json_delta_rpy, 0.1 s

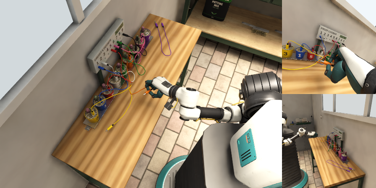R 366 -343 159, 53 -13 -84, 57 -68 46, 0, tips 19 37 106, 19 57 108, 6 45 63, -10 43 55, -22 42 50. Base. Camera 359 205 1064, 4 -50 -86, -100 -7 -1

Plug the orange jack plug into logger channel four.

{"arm": {"position": {"x": -0.7, "y": -12.0, "z": 4.3}, "rotation": {"roll": -1.7, "pitch": -2.4, "yaw": -5.2}}}
